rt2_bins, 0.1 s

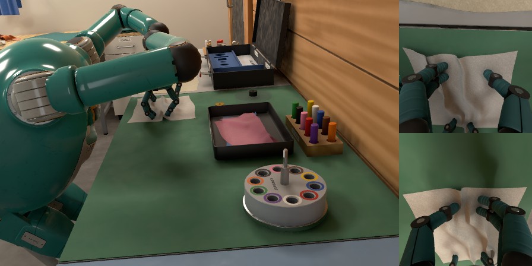R 355 87 15, -2 1 -100, -99 10 2, 31, tips 0 -20 142, 12 30 145, -12 27 145. L 370 261 16, -2 0 -100, 99 -10 -2, 66, tips 0 43 145, 12 -40 147, -12 -40 146. Base. Camera 381 -1054 433, 8 91 -40, 99 -11 -7

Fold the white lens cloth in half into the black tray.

0 128 128 128 128 128 128 138 128 122 129 128 132 128 128 132 128 128 128 128 128 128 128 110 128 128 128 128 127 128 128 128 128 128 128 128
